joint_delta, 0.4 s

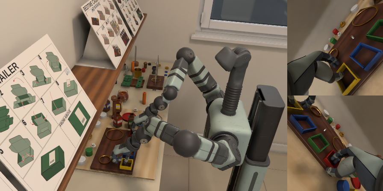R joints 142 10 55 122 53 3 13, 455 -39 49, -1 0 -100, 100 7 -1, 24, tips 13 21 105, 19 58 106, 5 58 105, -8 34 56. L joints 138 39 49 119 54 7 -19, 504 184 48, -1 0 -100, -100 6 1, 24, tips 13 -21 104, 20 -58 105, 5 -58 105, -9 -34 56. Torso joints 534. Base. Camera 321 1165 977, 9 -86 -51, -99 -14 6

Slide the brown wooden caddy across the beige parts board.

R489495494506495521509501t500500500i500500500m500500500r500500500 L490501495503492514500501t500500500i500500500m500500500r500500499 B500500500
